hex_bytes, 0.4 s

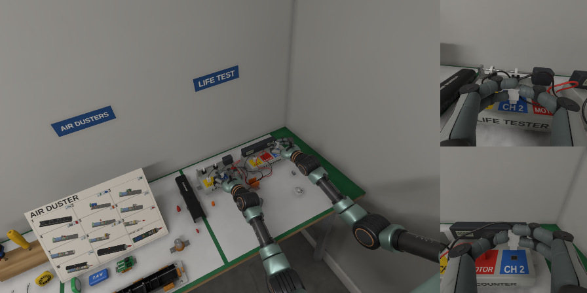R 180 817 940, -41 17 89, 90 -6 43, 7, tips 0 -14 130, 12 7 129, -12 13 132. L -97 844 795, -47 17 87, 88 -2 48, 5, tips 0 15 130, 12 -1 130, -12 -13 130. Base. Camera 1731, -8 65 75, 99 12 0

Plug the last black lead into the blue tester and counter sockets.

6F47FB853800800800FFF80080080080080080080080080080D82D8FF800800800FFF800800800800800800800800800800800800
